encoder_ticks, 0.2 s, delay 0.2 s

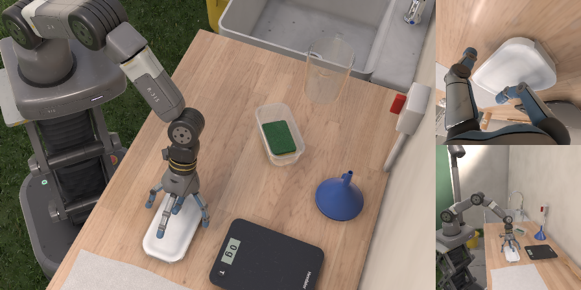R joints -28 51 80 -33 42 6, 502 164 34, 33 -24 -92, 69 72 6, 125, tips 0 -70 123, -17 0 99, 0 68 123, -95 0 109. Torso joints 293. Camera 1084 -30 1224, -50 25 -83, 39 92 3
1728,2631,2963,1677,2527,2119,125,0,-70,123,-17,0,99,0,68,123,-95,0,109,293

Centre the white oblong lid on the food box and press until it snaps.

1728,2650,2964,1665,2509,2136,125,0,-71,123,-18,0,94,0,68,123,-96,0,109,293
